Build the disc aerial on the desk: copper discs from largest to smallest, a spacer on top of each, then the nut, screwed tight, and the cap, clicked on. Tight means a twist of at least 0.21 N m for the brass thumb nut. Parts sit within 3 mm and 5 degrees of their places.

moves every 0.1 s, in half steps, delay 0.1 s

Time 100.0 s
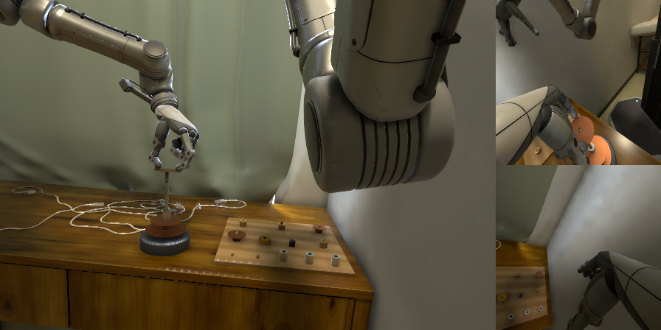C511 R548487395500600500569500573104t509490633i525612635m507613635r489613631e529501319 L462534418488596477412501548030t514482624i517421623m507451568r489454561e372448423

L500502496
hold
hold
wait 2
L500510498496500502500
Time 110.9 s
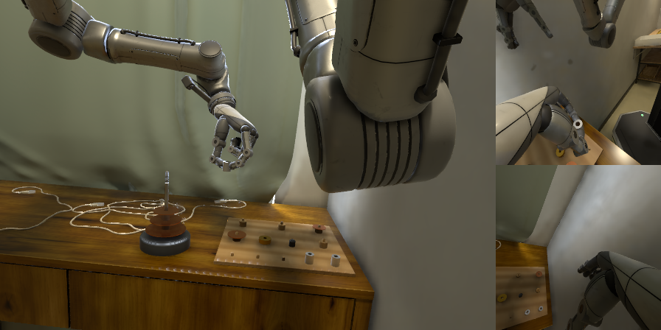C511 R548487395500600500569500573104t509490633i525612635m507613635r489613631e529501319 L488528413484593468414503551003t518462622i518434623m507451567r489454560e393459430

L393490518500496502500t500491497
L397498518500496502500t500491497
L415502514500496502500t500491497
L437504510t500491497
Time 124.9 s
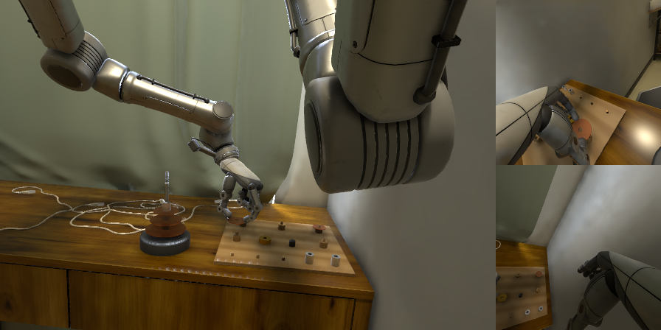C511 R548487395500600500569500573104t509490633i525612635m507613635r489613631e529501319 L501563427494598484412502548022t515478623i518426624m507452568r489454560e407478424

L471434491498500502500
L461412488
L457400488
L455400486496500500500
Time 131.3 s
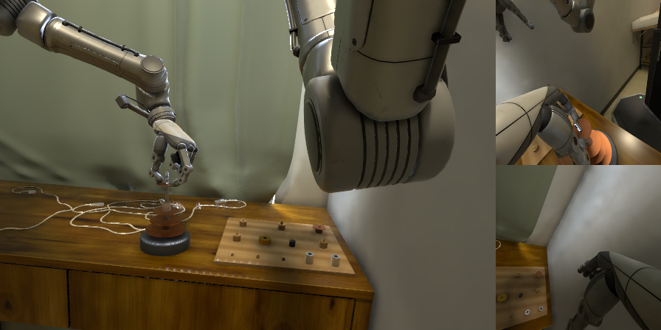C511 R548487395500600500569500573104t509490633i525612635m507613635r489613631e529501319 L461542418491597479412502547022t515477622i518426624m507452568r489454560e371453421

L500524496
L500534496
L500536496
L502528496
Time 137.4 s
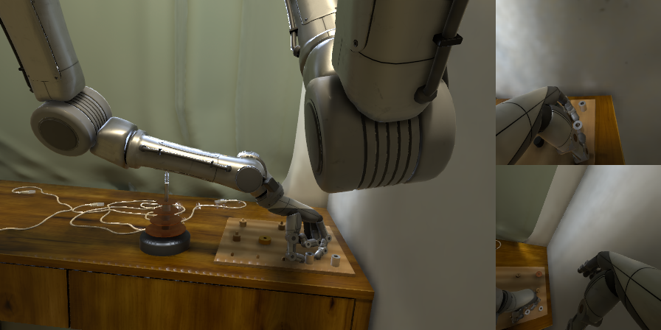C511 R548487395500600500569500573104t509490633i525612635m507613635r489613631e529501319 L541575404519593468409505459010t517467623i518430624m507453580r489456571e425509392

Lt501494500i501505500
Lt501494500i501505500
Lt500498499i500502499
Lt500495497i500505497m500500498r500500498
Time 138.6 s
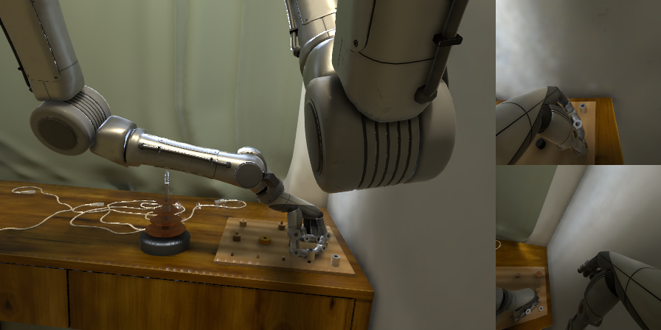C511 R548487395500600500569500573104t509490633i525612635m507613635r489613631e529501319 L541571404519593468409505459002t518462622i519435624m507453573r489456564e423508393

L500470498t501491497m500500497r500499497
L500480498
hold
Lt501491497m500499498r500498499
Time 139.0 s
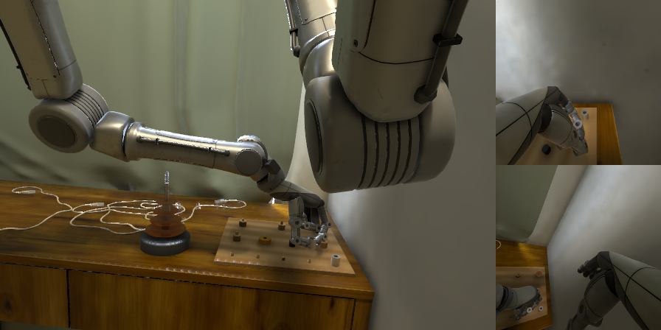C511 R548487395500600500569500573104t509490633i525612635m507613635r489613631e529501319 L541566405519593468409505459002t518462622i519435624m507453569r489455561e422508394

hold
L498496496
L486484499500506500500
L472466503500514500500
L452444506500522500500
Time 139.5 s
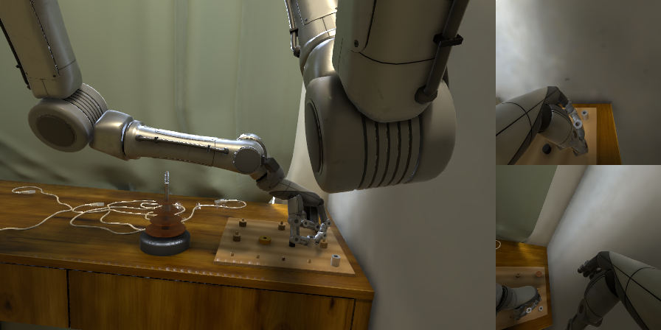C511 R548487395500600500569500573104t509490633i525612635m507613635r489613631e529501319 L539564405518593467408505462003t518462622i519435624m507452568r489453560e419505398

L435428510500528500500
L427420511498532500500
L427418511498534502500
L427416511498534502500
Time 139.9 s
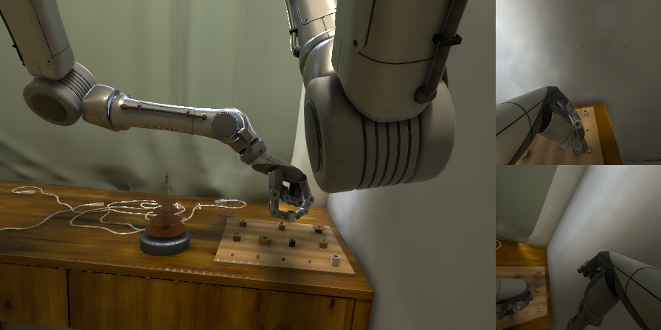C511 R548487395500600500569500573104t509490633i525612635m507613635r489613631e529501319 L525549407511593465402505482003t518462622i519435624m507452568r489453560e406489414

L427416511498534502500
L421424511498536502500
L413434512498536502500
L405452513498534502500
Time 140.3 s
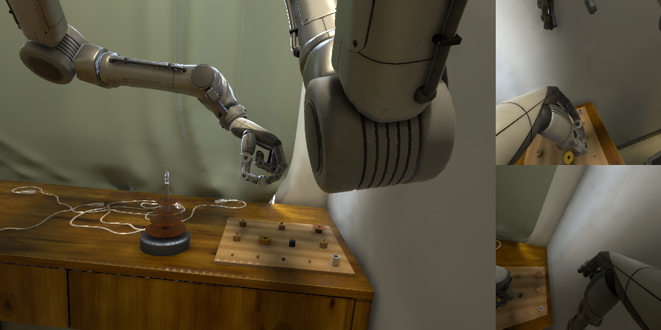C511 R548487395500600500569500573104t509490633i525612635m507613635r489613631e529501319 L508533410501593464400504507003t518462622i519435624m507452568r489453560e394468426

L397468514498530502500
L393482516498528500500
L391492516498528502500
L393496516498528502500
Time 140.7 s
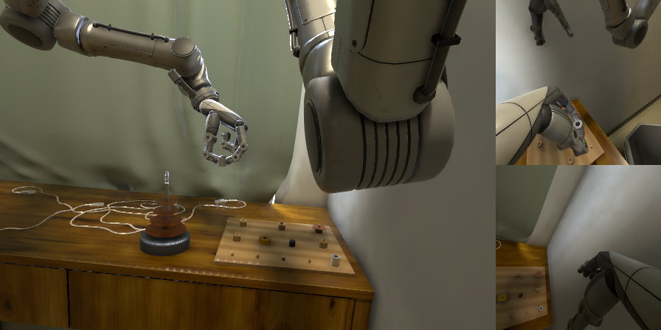C511 R548487395500600500569500573104t509490633i525612635m507613635r489613631e529501319 L485527414494593464404504528003t518462622i519435624m507452568r489453560e381454426

L397498516498526502500
L415500512498522502500
L438502508498518502500
L462510503
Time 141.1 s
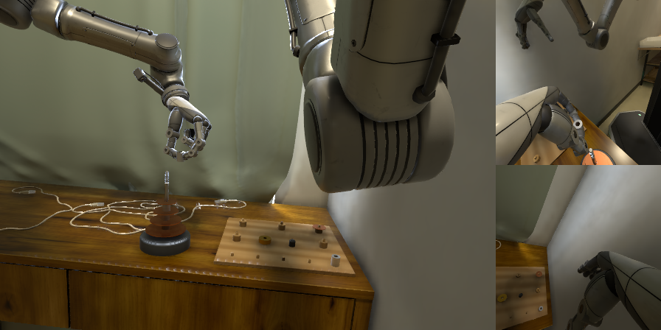C511 R548487395500600500569500573104t509490633i525612635m507613635r489613631e529501319 L465528417487593465410504544003t518462622i519435624m507452568r489453560e373448424

L480518502500504502500
L490522499
L498520498
L500512498
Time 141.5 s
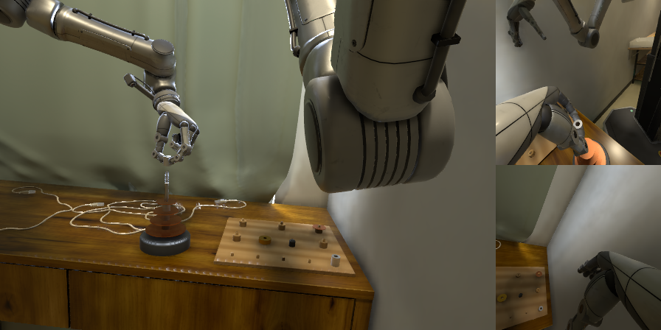C511 R548487395500600500569500573104t509490633i525612635m507613635r489613631e529501319 L460532417485593466412503547003t518462622i519435624m507452568r489453560e373450423

hold
hold
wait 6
L502500496
L500502496
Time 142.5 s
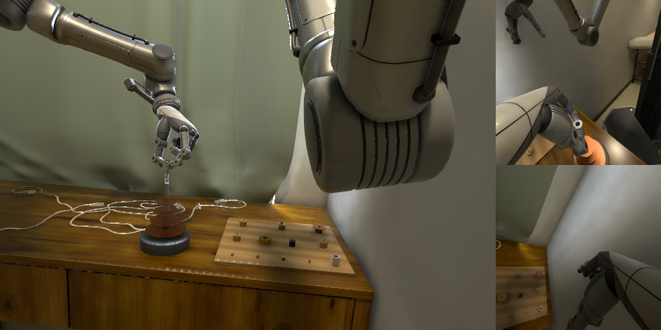C511 R548487395500600500569500573104t509490633i525612635m507613635r489613631e529501319 L460533418485593466412503547003t518462622i519435624m507452568r489453560e373450423

L500504498
L500504498
hold
L500500496
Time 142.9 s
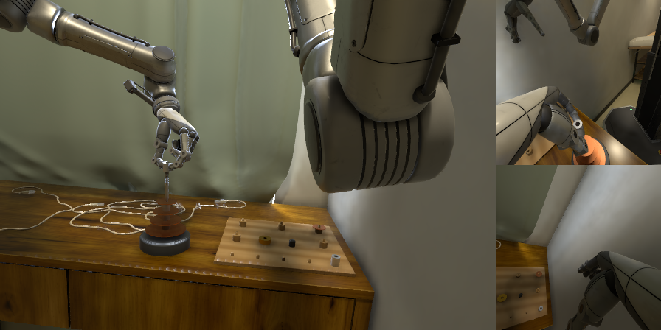C511 R548487395500600500569500573104t509490633i525612635m507613635r489613631e529501319 L461534418485593466412503547003t518462622i519435624m507452568r489453560e374451423

hold
hold
L500508498
L500518498
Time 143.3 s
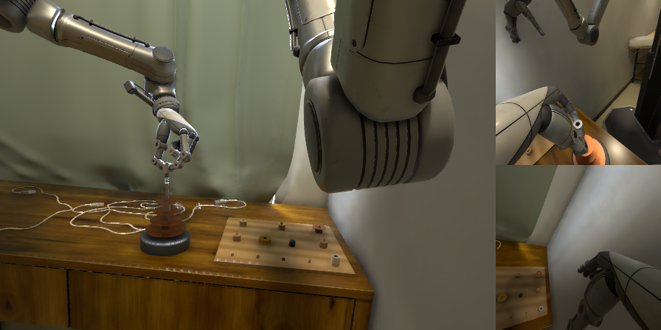C511 R548487395500600500569500573104t509490633i525612635m507613635r489613631e529501319 L460535418485593466412503547003t518462622i519435624m507452568r489453560e374452423

L500522496
L500524496
L500520498
L500514498
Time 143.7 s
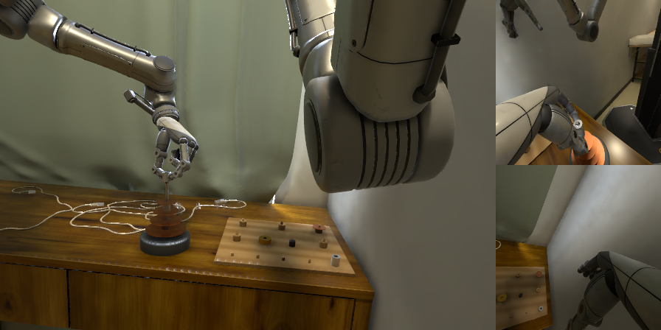C511 R548487395500600500569500573104t509490633i525612635m507613635r489613631e529501319 L460540418485593466412503547003t518462622i519435624m507452568r489453560e375455422

hold
L502500496
hold
hold
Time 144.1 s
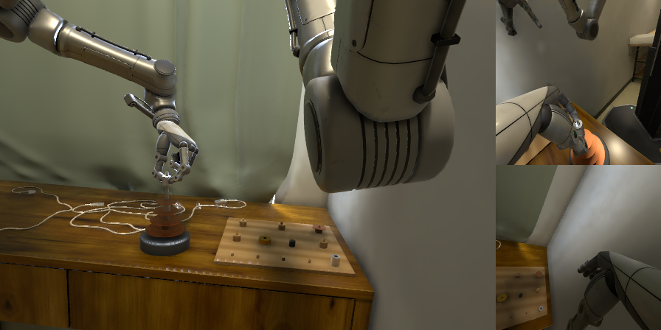C511 R548487395500600500569500573104t509490633i525612635m507613635r489613631e529501319 L461541418485593466412503547003t518462622i519435624m507452568r489453560e375456422

L500510498
L500524498
L500532496
L500534496
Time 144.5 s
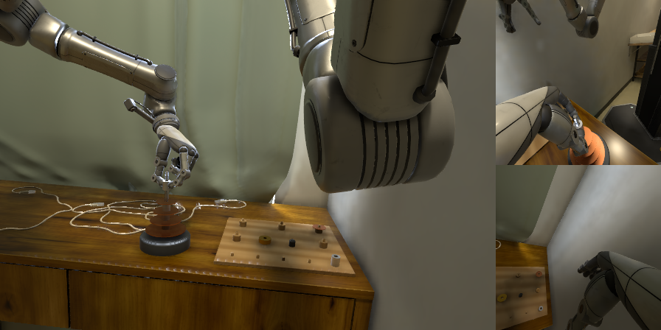C511 R548487395500600500569500573104t509490633i525612635m507613635r489613631e529501319 L461546418485593466412503547003t518462622i519435624m507452568r489453560e376459422

L500528496
L500520498
hold
hold
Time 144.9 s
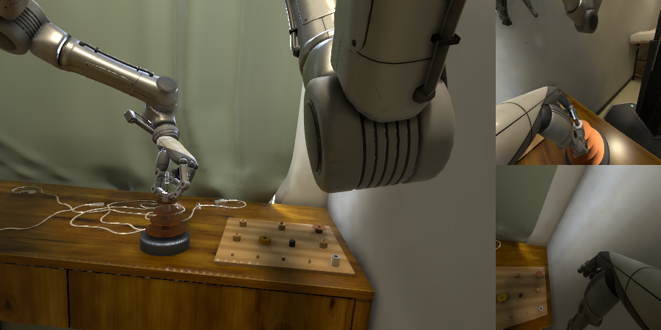C511 R548487395500600500569500573104t509490633i525612635m507613635r489613631e529501319 L461551418485593465412503547003t518462622i519435624m507452568r489453560e378463421

hold
Lt501493497i501506497
Lt500498499i500502499
Lt500501500i500499500
L500498496
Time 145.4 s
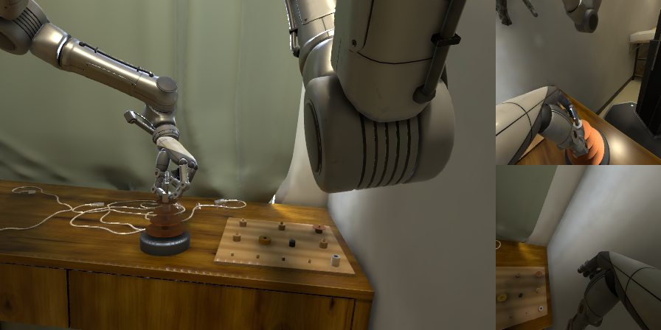C511 R548487395500600500569500573104t509490633i525612635m507613635r489613631e529501319 L461551418485593466412503547004t517463622i519434624m507452568r489453560e378462421

Lt500501500
Lt500501500i500499500
Lt500503500i500497500
Lt499506500i499494500m500501504r500501503
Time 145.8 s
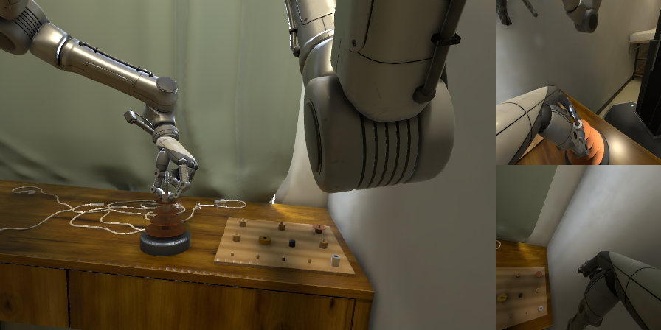C511 R548487395500600500569500573104t509490633i525612635m507613635r489613631e529501319 L460551417485593466412503547007t517465622i519432624m507452568r489453560e378462421

Lt499505500i499496500m500501506r500503506
L500498498i499499500m500500506r500503507
L500494498t500502500i499500500m500500507r500502507
L500478498t499505500i499496500m500500506
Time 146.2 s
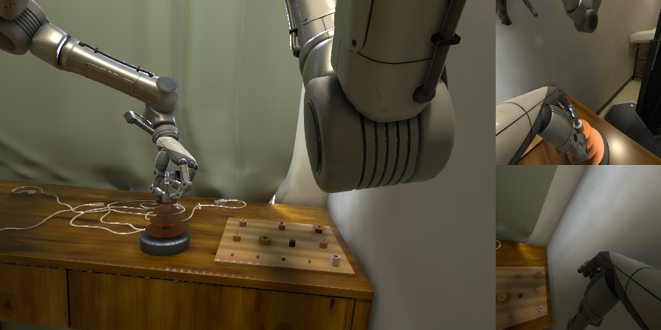C511 R548487395500600500569500573104t509490633i525612635m507613635r489613631e529501319 L460551418485593466412503547014t516470622i518428624m507452575r489456568e377462421

L502456498t499508500i499492500m500501505r500500503
L502426500t499508500i499492500
L506406503r500500501
L521412508500492500500e495448516
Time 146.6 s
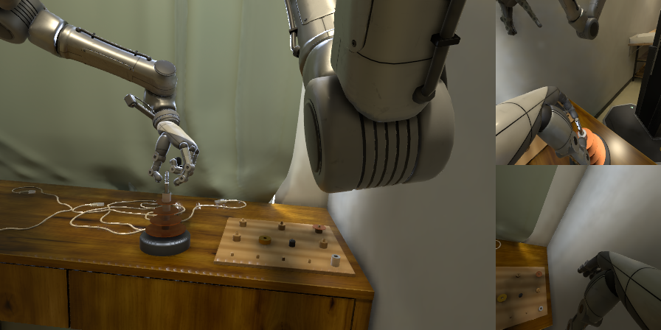C511 R548487395500600500569500573104t509490633i525612635m507613635r489613631e529501319 L461536418485593466412503547026t515479622i517420624m507453580r489456571e374453423

L537434513502484500500
L558464521504474502500
L573486525504466502500
L581498527504462500500
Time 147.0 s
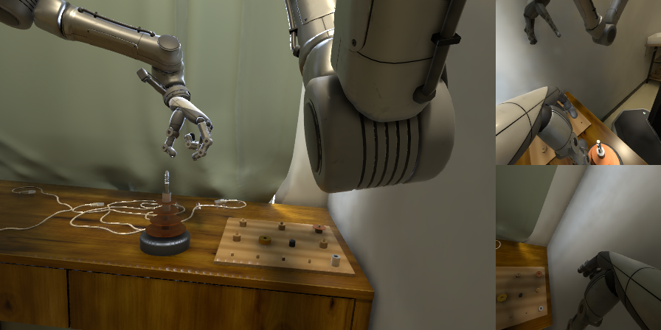C511 R548487395500600500569500573104t509490633i525612635m507613635r489613631e529501319 L473528423490594466405501530027t515479622i516419624m507453580r489457571e377450426

L585502526506462499500
L583510525506464501500
L580514523508464501500
L576520521508464499500
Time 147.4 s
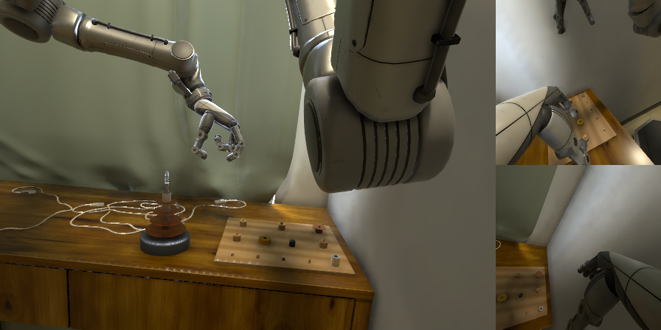C511 R548487395500600500569500573104t509490633i525612635m507613635r489613631e529501319 L491530430498595468400499504027t515479622i516419624m507453580r489457571e386457428

L572526519508462499500
L574530521508462499500
L576534523508462499500
L581536525508462501500
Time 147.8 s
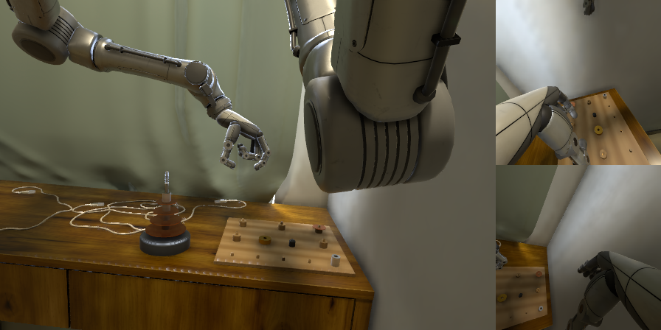C511 R548487395500600500569500573104t509490633i525612635m507613635r489613631e529501319 L507536435505596472403499476027t515479622i516419624m507453580r489457571e396470426

L583538525508462501500
L582536523508462501500
L580536523508460501500
L580536523510460501500
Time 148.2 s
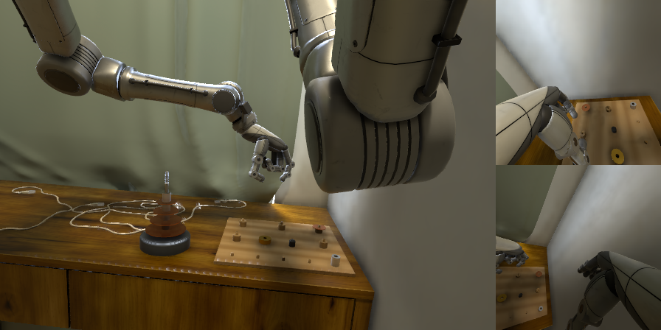C511 R548487395500600500569500573104t509490633i525612635m507613635r489613631e529501319 L525544442511597478414498450027t515479622i516419624m507453580r489457571e412485419

L580538523510462501500
L580538523508462501500
L578538523508462501500
L570542520508466501500
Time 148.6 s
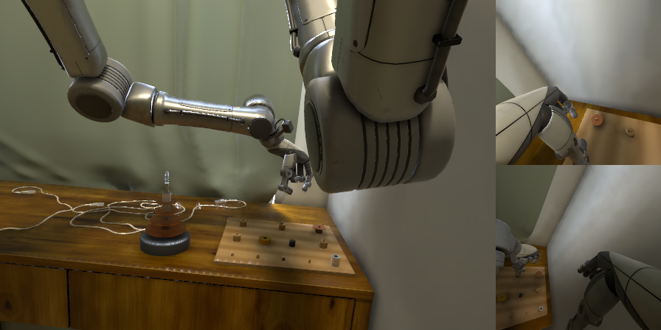C511 R548487395500600500569500573104t509490633i525612635m507613635r489613631e529501319 L543552448515598486431500428027t515479622i516419624m507453580r489457571e433496410

L555546513508472501500
L533548505506482501500
L514544499
L504528498
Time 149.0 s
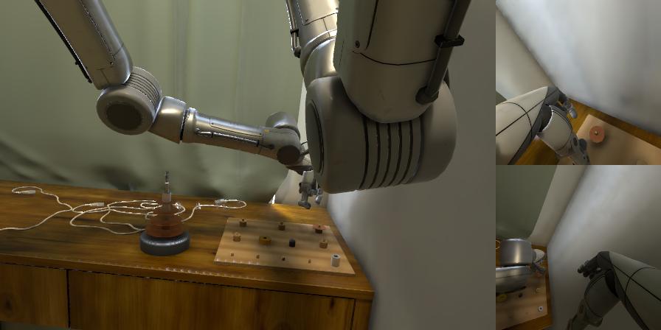C511 R548487395500600500569500573104t509490633i525612635m507613635r489613631e529501319 L551562451515598491441502419027t515479622i516419624m507453580r489457571e447499402

hold
hold
hold
hold
hold
